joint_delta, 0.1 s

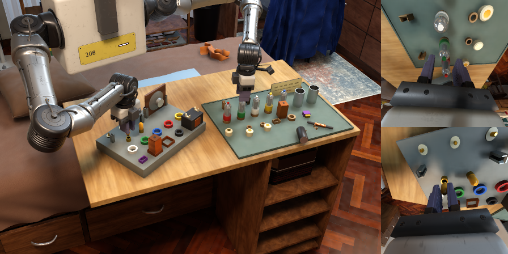R joints 76 16 -109 135 64 -85 -75, 244 -24 886, 0 0 -100, -31 95 0, 14. L joints 36 90 -61 128 75 -70 103, 316 431 902, -1 -2 -100, 89 -46 0, 40. Torso joints 347. Base. Camera 1344 -492 1829, -65 43 -62, 54 84 1

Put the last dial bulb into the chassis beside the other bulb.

R500500500500500500500486 L497503498504483502507500
